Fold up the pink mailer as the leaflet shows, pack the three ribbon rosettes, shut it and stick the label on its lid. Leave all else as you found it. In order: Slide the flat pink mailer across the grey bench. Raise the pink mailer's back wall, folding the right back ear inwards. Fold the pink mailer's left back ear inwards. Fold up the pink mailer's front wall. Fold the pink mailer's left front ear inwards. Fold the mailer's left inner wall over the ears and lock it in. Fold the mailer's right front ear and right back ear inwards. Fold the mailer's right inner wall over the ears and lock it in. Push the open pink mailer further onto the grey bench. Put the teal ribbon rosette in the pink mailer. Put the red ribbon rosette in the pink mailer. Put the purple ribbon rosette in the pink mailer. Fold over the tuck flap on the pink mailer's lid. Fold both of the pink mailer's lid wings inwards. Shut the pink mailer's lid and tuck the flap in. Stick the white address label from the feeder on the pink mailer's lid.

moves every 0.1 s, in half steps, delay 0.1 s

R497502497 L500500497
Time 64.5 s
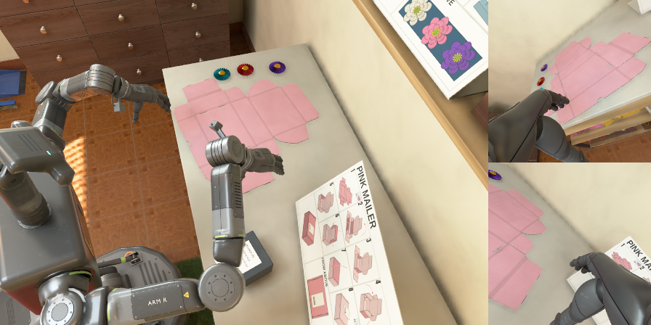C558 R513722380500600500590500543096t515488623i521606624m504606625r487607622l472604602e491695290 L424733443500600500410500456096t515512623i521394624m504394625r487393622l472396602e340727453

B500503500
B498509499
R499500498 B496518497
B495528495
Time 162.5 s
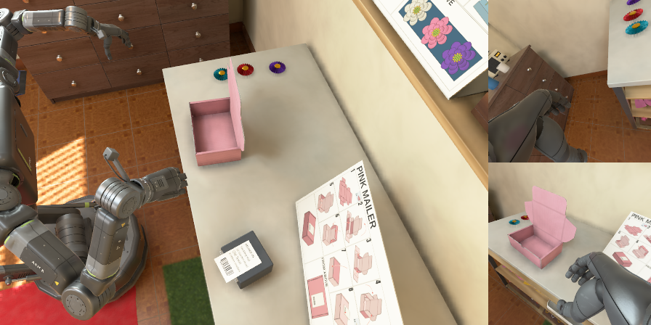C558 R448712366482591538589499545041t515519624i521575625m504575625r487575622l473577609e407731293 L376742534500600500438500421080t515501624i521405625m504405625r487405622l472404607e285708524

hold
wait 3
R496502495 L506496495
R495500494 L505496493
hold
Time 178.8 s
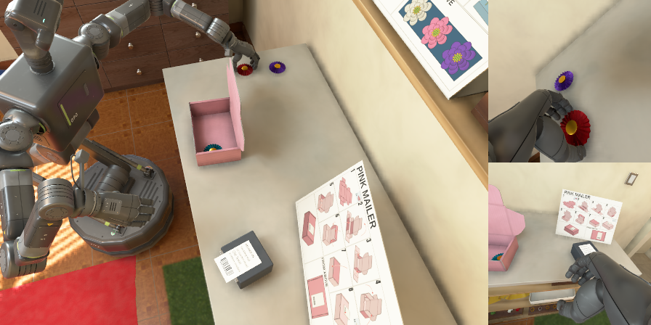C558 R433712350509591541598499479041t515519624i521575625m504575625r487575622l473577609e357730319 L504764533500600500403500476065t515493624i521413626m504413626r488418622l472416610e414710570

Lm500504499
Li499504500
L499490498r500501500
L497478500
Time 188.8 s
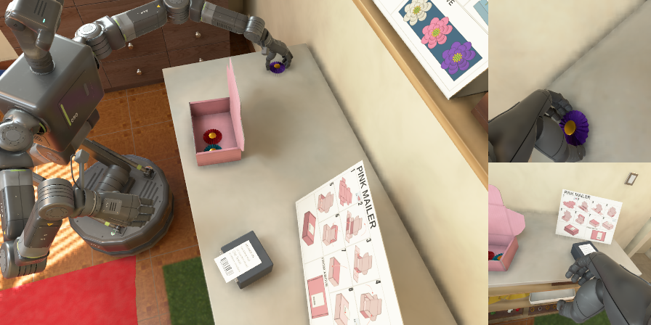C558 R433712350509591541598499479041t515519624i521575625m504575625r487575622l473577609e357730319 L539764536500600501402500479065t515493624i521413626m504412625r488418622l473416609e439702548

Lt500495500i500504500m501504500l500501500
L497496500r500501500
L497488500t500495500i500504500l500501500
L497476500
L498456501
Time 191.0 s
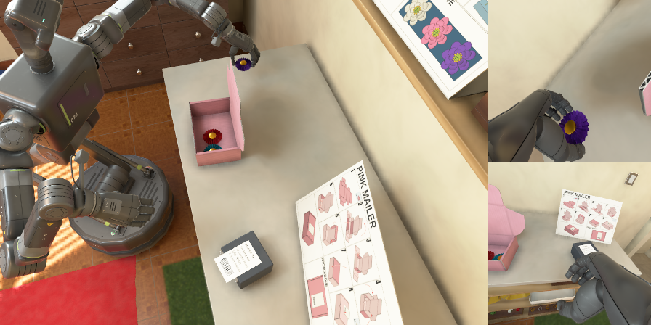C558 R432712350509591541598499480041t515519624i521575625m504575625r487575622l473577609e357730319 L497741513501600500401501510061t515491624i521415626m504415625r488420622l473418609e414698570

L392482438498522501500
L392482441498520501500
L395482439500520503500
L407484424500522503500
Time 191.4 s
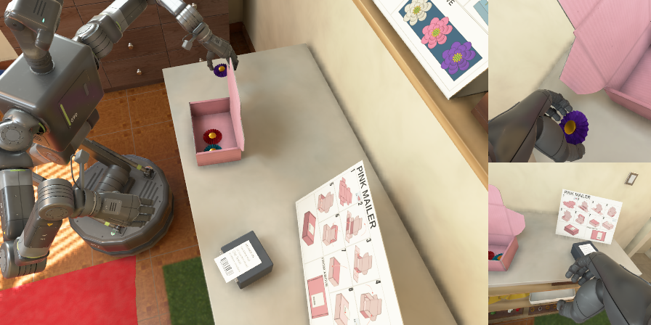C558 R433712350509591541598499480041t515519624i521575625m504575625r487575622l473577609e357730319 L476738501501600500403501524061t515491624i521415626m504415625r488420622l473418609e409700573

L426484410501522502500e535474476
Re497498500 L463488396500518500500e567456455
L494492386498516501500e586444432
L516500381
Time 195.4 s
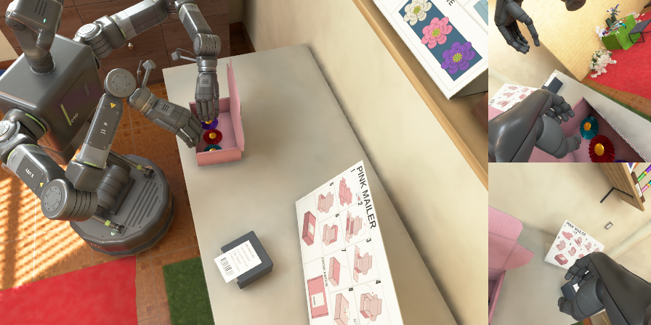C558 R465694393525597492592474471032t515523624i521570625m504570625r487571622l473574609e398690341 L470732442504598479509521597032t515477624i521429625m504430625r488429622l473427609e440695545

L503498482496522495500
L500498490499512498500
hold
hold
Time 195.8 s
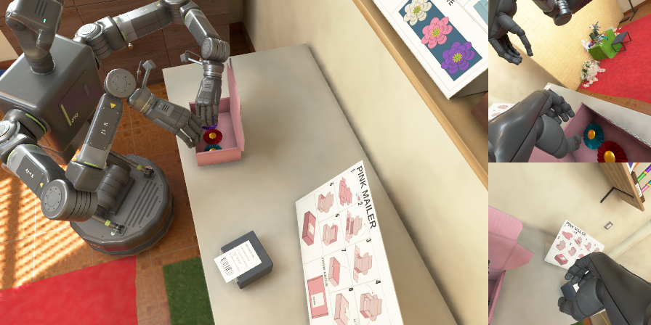C558 R465694393525597492592474471032t515523624i521570625m504570625r487571622l473574609e398690341 L471732438503597475526523594032t515477624i521429625m504430625r488429622l473427609e444697540

hold
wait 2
R497494500 L498498501
hold
L498498501
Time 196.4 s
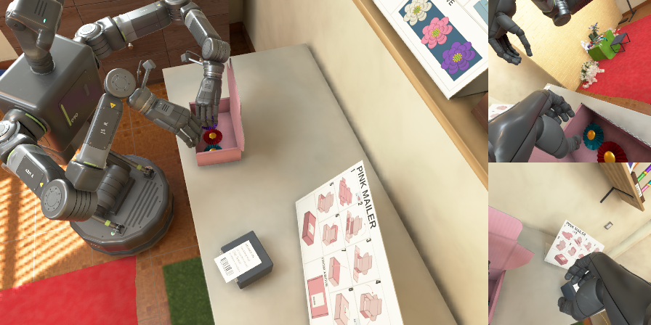C558 R465694393525597492592474471032t515523624i521570625m504570625r487571622l473574609e398689341 L471732438502597476526523594032t515477624i521429625m504430625r488429622l473427609e444697540

hold
hold
B500499502
B499495510
B498488524
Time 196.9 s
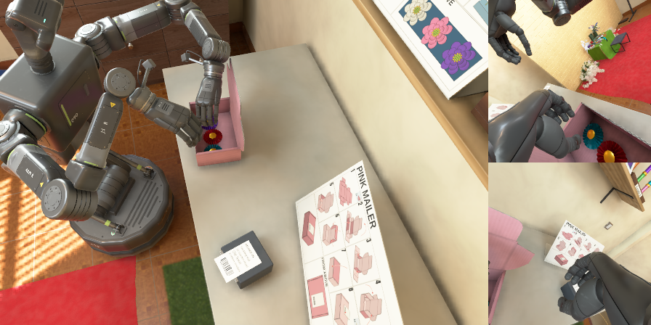C558 R465694394525597492592474471032t515523624i521570625m504570625r487571622l473574609e399689341 L471732439503597475525523594032t515477624i521429625m504430625r488429622l473427609e443697540

B496480540
B495473554
B494468565
B494464573
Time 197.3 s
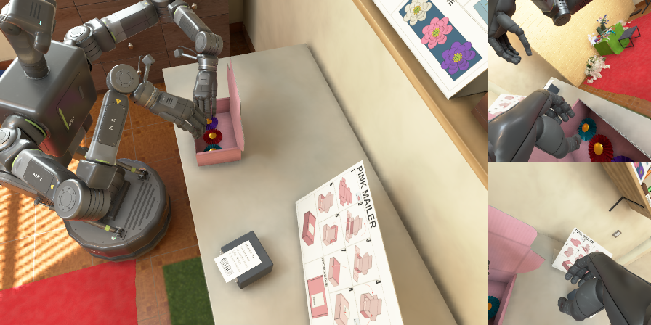C558 R467694403526597496595474485032t515523624i521570625m504570625r487571622l473574609e409689341 L467732448506597476512523597032t515477624i521429625m504430625r488429622l473427609e424697544

R500498500 B495463575
B495463575
B495465571
B495469563
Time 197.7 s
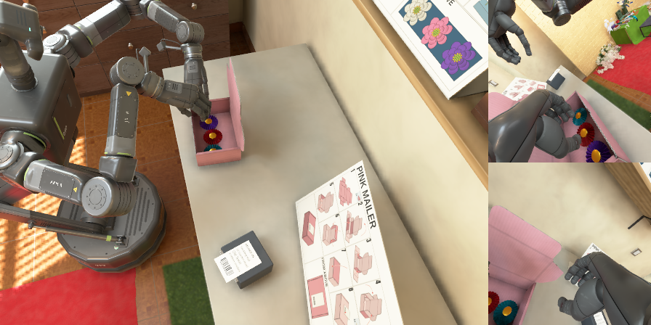C558 R469694415526597501597474503032t515523624i521570625m504570625r487571622l473574609e422689343 L459732460510597478493523597032t515477624i521429625m504430625r488429622l473427609e403697546

B496474553
B496481540
B497488524
hold
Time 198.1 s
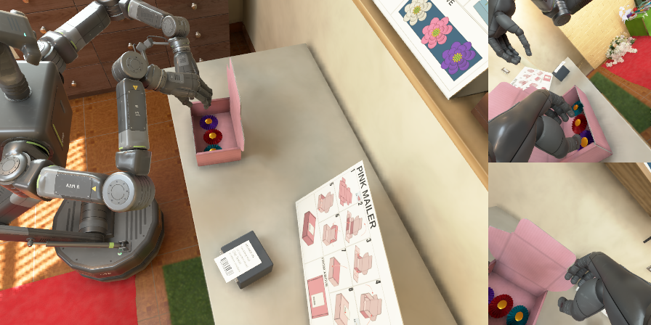C558 R469694425525597504595474517032t515523624i521570625m504570625r487571622l473574609e432689347 L453732467513597479480523595032t515477624i521429625m504430625r488429622l473427609e382697544

hold
hold
hold
hold
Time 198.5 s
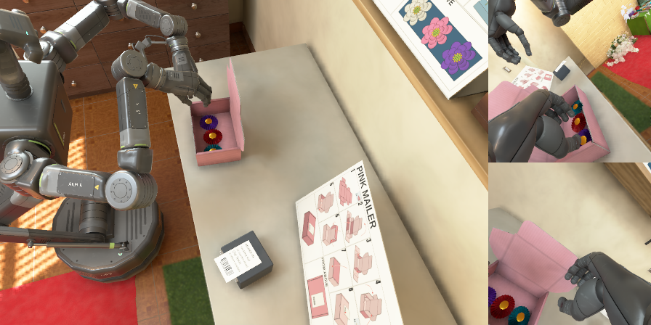C558 R468694425526597505595474517032t515523624i521570625m504570625r487571622l473574609e433689346 L452732467514597480479523595032t515477624i521429625m504430625r488429622l473427609e380696544

hold
R522484523 L527516511
R548468549 L556534524
R565462566 L568556529
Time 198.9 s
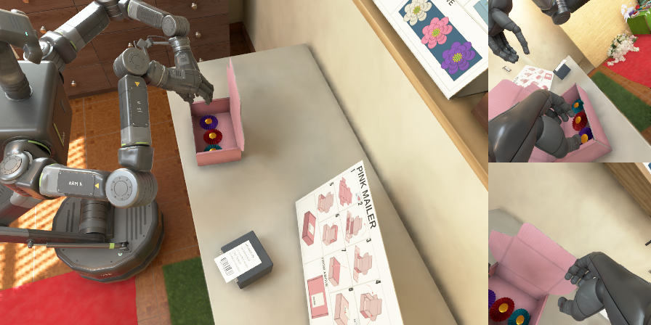C558 R473691429525597505595474517032t515523624i521570625m504570625r487571622l473574609e434687351 L457735470514597480479523595032t515477624i521429625m504430625r488429622l473427609e383699542

R568466563 L559564524
R573482548 L539576509503502500500e526536478
R579502533502500496500 L520578499e522536482
R575538519 L508556494502500499500e512528490
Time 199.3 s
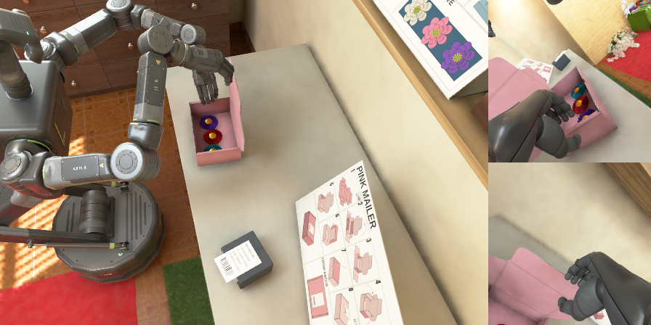C558 R486687440525597504595475518032t515523624i521570625m504570625r487571622l473574609e434684362 L466748473513597480480522595032t515477624i521429625m504430625r488429622l473427609e387704539

R557562510t500502500i500497500m500497500r500497500l500497500 L501524494t500498500i500502500m500503500r500503500l500503500
R534560503t500504500i500495500m500495500r500495500l500495500 L499508496t500496500i500505500m500505500r500506500l500505500
R513538500i500495500m500495500r500495500l500495500 L497512497l500505500
R502518499t500504500i500495500m500495500r500495500l500495500 L497512497t500497500i500505500m500505500r500506500l500505500
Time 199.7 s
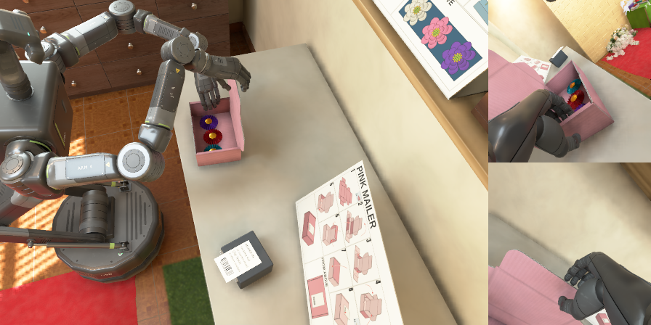C558 R496697442526596505595473517024t515526624i521566625m504566625r487566622l473569609e436690365 L467754473513597480480522595024t515473624i521433625m504434625r488434622l473431609e389707538

Rt500503500i500495500m500495500r500495500l500496500 Lt500497500i500505500m500505500r500506500l500505500
R499500496500502500500t500503500i500495500m500495500r500495500l500496500 Lt500497500i500505500m500505500r500506500l500505500
Rt500504500i500495500m500495500r500494500l500496500 Lt500497500i500505500m500505500r500506500l500505500
Ri500495500m500495500r500494500l500496500 Lt500496500i500505500m500505500r500506500l500505500
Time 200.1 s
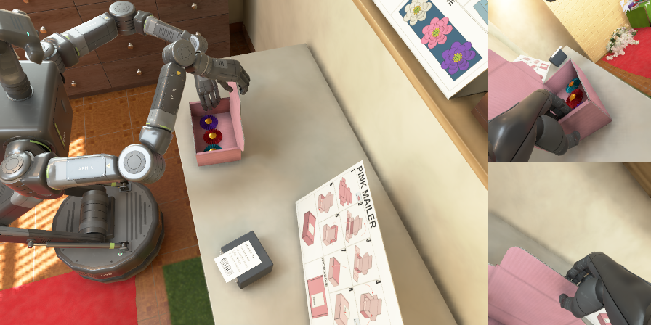C558 R497698442526596504595473517016t515529624i521561625m504561625r487561622l473565609e436691365 L467755473513597480480522595017t515471624i521439625m504439625r488440622l473437609e389708538

R495498497500500497500t500504500i500495500m500495500r500494500l500496500 Lt500496500i500505500m499505500r500506500l500505500
R485500494503500485500t500504500i500494500m500495500r500494500l500496500e501506492 Lt500496500i500505500m499505500r500500499l500505500
R475504492506500469500t500504500i500494500m500495500r500495500l500496500e501516473 Lt500501500i500505500m500505500l500499500
R472508492508500460500t499504500i500495500m500495500l500496500 L499504498i500506500m500501500l500499500
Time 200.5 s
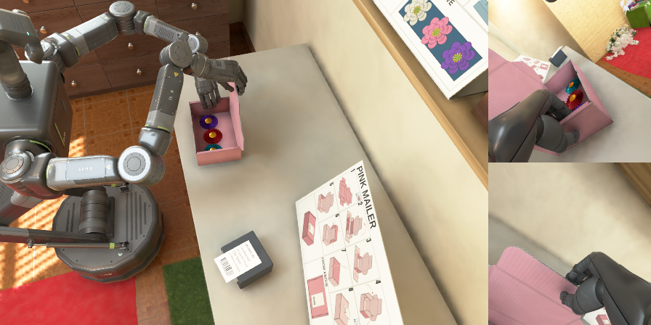C558 R496698442533594505593467516005t516534624i521554626m504554625r487554622l473560609e436691364 L467755473513597480480522595009t515468625i521445626m504445626r487443622l472441610e389708538

R476510493508500460500t499504500r500499499l500496500 L499506498t500491498i500503499m500502499r500501500l500501500
R483516496508500460500t500507498i500495498m500499499r500498499l500492500 L499506498t502477493i499509496m500505497r500502499
R489522496508500460500t502520492i499487494m500496497r501497499l500499500 L499502498t504467486i499515492m501509495r500503499l500502499
R492532496507500458500t504532485i498481491m501493496r501496498l501498499 Lt504466484i498517491m501510494r501504499l501503499
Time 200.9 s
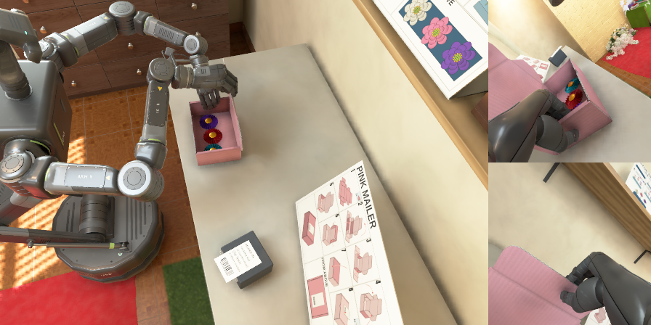C558 R492699441558580510579441514001t515535625i521551626m504551625r487552622l472556610e436697356 L467756473514597480480522595005t515466624i521447625m503446626r487443621l472441610e389708537

R495538497508500460500t505533483m501492495r501495498l502496499e501544492 Lt504466484i497518491m501511494
R495546497508500460500t505531485i498483492l502496499 Li494517492m501511495
R496552498508500460500t504529486i497482491m500491495r501494497 Lt504466484
R499556498507502461500t504528486l501496499 Li495517491r500504498
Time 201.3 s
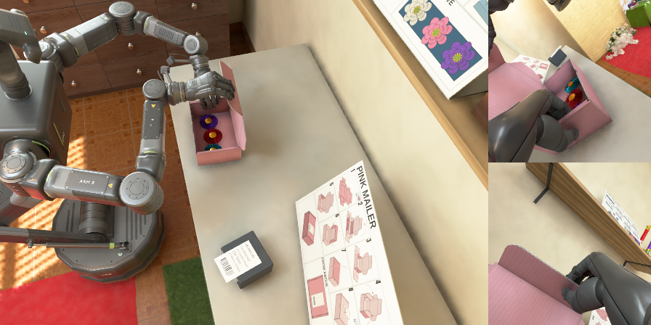C558 R491703441579560515559420510000t515540623i521551625m504552625r487553622l473555610e436704351 L467756473514597480480522595004t515465624i523447625m504446625r488444621l473441609e389708537

R503556497507502461500i498481490l500498499
R506554498508502460500e497554515
R509554498507500458500r501496499l499500500e495550519
R513552500507500458500e496548527
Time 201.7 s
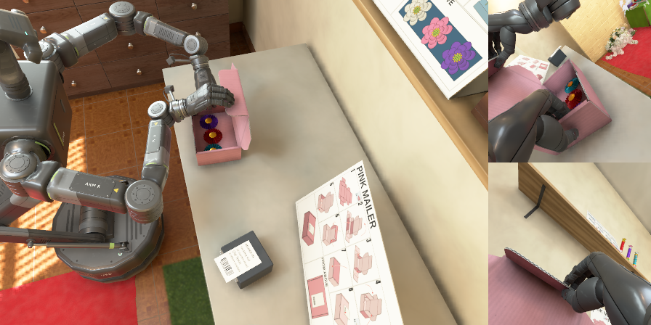C558 R492710441593533517533406505000t515539623i521551625m503552624r488551621l473553608e435715350 L467756473513597480480522595004t515465624i522447625m504446626r488444621l472441609e389708537

R516554500507500461500e495548532
R517552502508502465500e496546539
R513544500505502475500
R500520497500500500500
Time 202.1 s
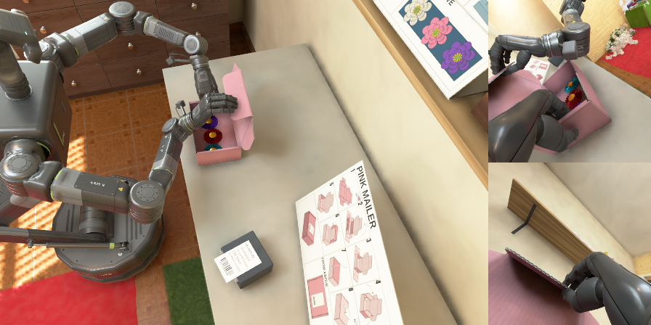C558 R494716442598504517504400500000t515539623i521552625m503554625r488552622l473553609e434723354 L467756473513597480480522596004t515465624i522447625m504446626r488444621l472441609e389708537

R484496493494500528500
R470470491493500545500t505528486i498479490m502487494r500494497
R464456491491500549500e506456485
R470452491493500548500e508448494
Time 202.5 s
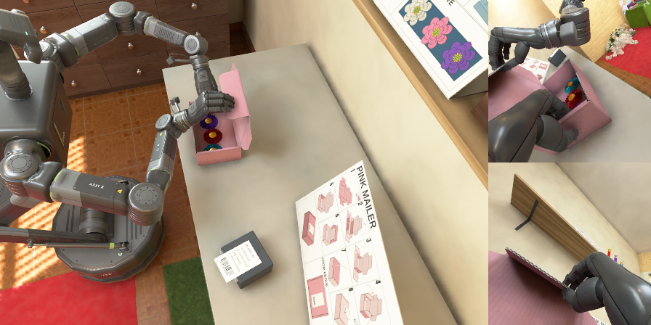C558 R490712441596523517522403504000t516539623i522552625m504552625r487552622l473553609e434720350 L467756473513597480480522596004t515465624i522447625m504446626r488444621l472441609e389708537

R474452493493500545500t503522490i498485493m501492496r501497499 Lt504474490i498513494m500509496r500503499
R483470496494500528500t501508497i499496498m500498499r500499500 Lt501491497i499505498m500503498r500501500l500501500
R490484498497500513500t499500500i498502501m500502501r500501500l500501500 Lt500501500i501500500m500499500r500499500l500499500
Rt499500500i496503501m499503501r500502500l500502500 Lt500502500i501499500r500498500l500498500
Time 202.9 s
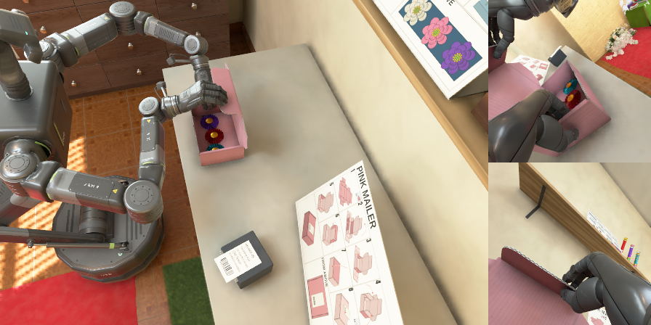C558 R486706440589542516542409508000t516537624i524551625m504552625r487552622l473553609e435713349 L467756473513597480480522595005t515466624i521446625m504445626r487444621l472442609e389708537

Rt500499500i499503500m500503500r500502500l500503500 Lt500502500i500499500m500498500r500498500l500497500
Rt500499500i500504500m500503500r500503500l500503500 Lt500502500i500498500m500498500r500497500l500496500
Rt500495500i500508500m500507500r500507500l500507500 Lt500505500i500494500m500493500r500494500l500494500
Rt500489500i499513500m500512500r500514500l500509500 Lt500509500i499487499m500488499r500491500l501492500
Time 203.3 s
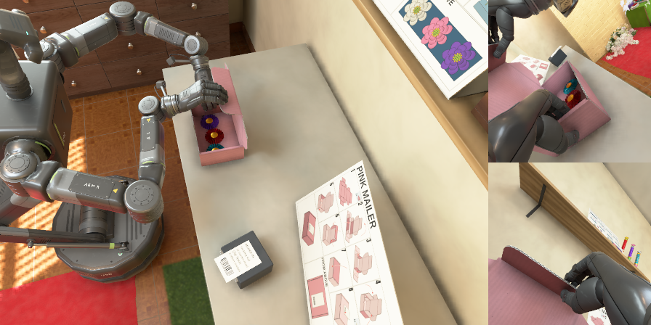C558 R486706440589543516542410508004t516536624i522556626m504556625r487555622l473556609e435713349 L467756473513597480480522595011t515469624i522443626m504443626r487441621l472438609e389708537

Rt500487501i499513500m500513500r501511499l499513501 Lt500506500i499489499r500492500l500492500
Rt500492501r500509500l499512501 Lt500502500i499494500m500494500l500495500
Rr500505500l500508500
hold
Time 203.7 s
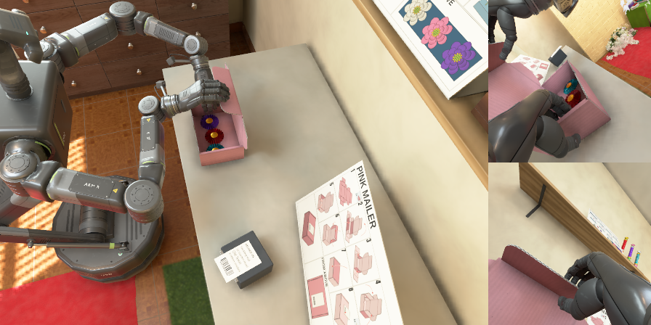C558 R486706440589543516542410507030t515524625i521569626m504569625r487569622l472571610e435713349 L467756473513597480480522595028t515475624i521432625m504432625r487432621l472430609e389708537

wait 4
R495498497t499499500i500501500m500501500r500501500l500501500 L496494498
R472484492502496506500t499497500i500503500m500503500r500502500l500502500 L494464499
R446468482509492514500l500502500 L493432504498498501500t500503500i500497500m500497500r500496500l500497500
R436458467513488523500e496482470 L489422506492490506500t500504500i500495500m500496500r500495500l500496500
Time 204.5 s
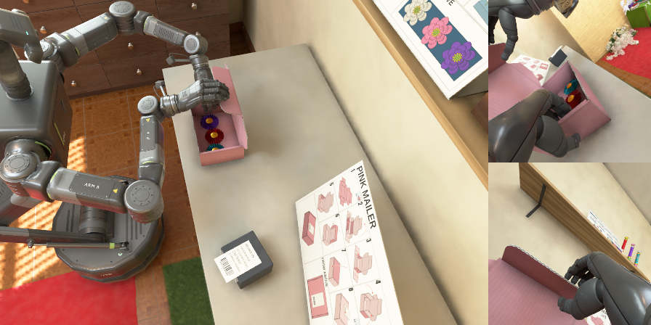C558 R483705440587545518544411507034t515522625i521572626m504572625r487572622l473574609e435712348 L467752473514597480479523595028t515475624i521432625m504431625r487432621l472429609e388706538

R444462450516484529500e489482449 L489434509485478513500t500504500l500496500
R468474433518480532500e476488424 L493446514481472518500
R491488420519480533500e464498403 L496446514478472518500
R504498411519480533500e450500396 L497446518478472518500e479488515
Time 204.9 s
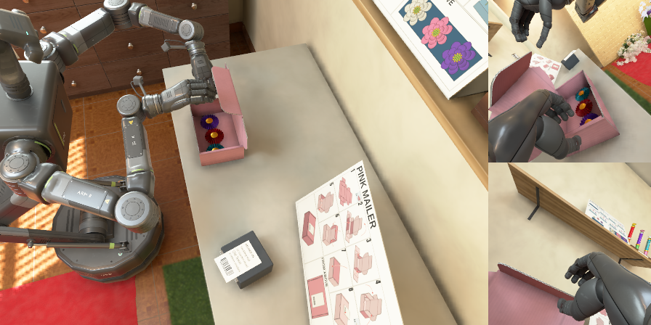C558 R474699432576556531558419504037t515521625i521573626m504573625r487573622l473575609e432709337 L466740475509596473466529590036t515478624i521428625m504428625r487427621l472425609e385703541

R510502409518480534500e441500396 L496450524478470518500
R510500409519480533500e433496403 L497452534480470517500
R511502413519482533500e433494415 L498458538480472517500
R513504412519480533500e431490425 L500460541480472517500
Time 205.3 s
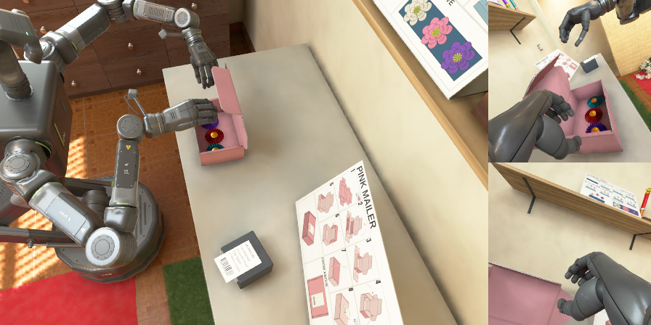C558 R475699415556567549575434503037t515521625i521573626m504573625r487573622l473575609e419709314 L465730480504592460445536576036t515479624i521427625m504427625r487427621l472425609e379700544

R517506414518480534500 L503462542480472517500
R529508416519480533500 L502464543478470518500
R542510429519480533500 L502464543478472518500
R563516454519480533500 L504466543480472517500
